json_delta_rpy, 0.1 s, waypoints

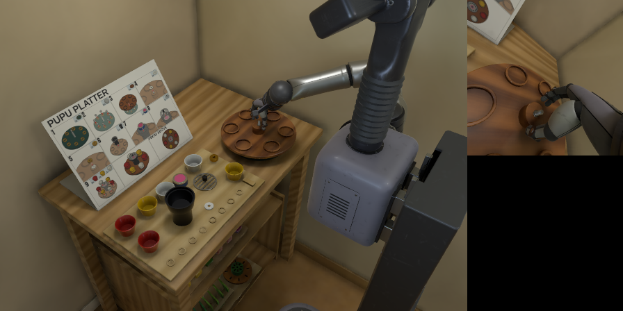R 491 -326 88, 1 0 -100, 88 -48 0, 50, tips 13 8 104, 20 71 105, 5 71 105, -9 34 55. Base. Camera -109 624 975, 44 -59 -68, -80 -60 0

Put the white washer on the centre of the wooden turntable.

{"arm": {"position": {"x": 0.0, "y": -0.1, "z": 22.9}, "rotation": {"roll": 0.1, "pitch": 0.7, "yaw": 0.0}, "thumb": {"thumb_x": -0.3, "thumb_y": -0.3, "thumb_z": -0.2}, "index": {"index_x": -0.1, "index_y": 0.2, "index_z": 0.0}, "middle": {"middle_x": 0.0, "middle_y": -0.2, "middle_z": 0.0}, "ring": {"ring_x": 0.0, "ring_y": 0.0, "ring_z": 0.2}}, "base": {"forward": 0.2, "left": -0.2, "turn_left": 0.0}}
